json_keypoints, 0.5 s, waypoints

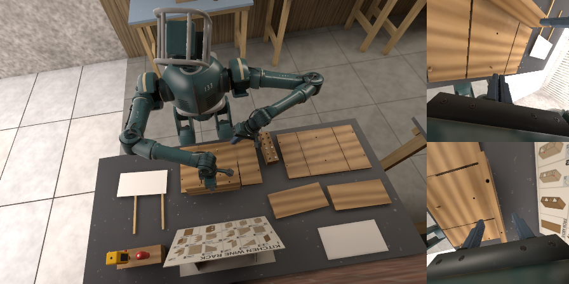R 481 12 161, 1 0 -100, 100 -4 1, 60. L 309 141 183, -1 -57 -82, -2 -82 57, 2. Base. Camera 805 54 1105, -49 -1 -87, 13 99 -8
{"right": {"points": [479.5, 11.8, 281.4, 441.0, 13.0, 160.9, 520.7, 10.0, 161.8]}, "left": {"points": [310.2, 209.4, 282.0, 308.4, 132.1, 189.5, 308.9, 150.3, 176.9]}, "base": [0.0, 0.0, 0.000]}

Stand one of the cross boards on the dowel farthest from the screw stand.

{"right": {"points": [478.9, 47.3, 241.2, 449.4, 48.2, 120.8, 510.9, 46.0, 121.5]}, "left": {"points": [310.2, 209.2, 281.5, 308.5, 130.3, 190.2, 308.9, 151.8, 175.3]}, "base": [0.2, 0.0, 0.000]}
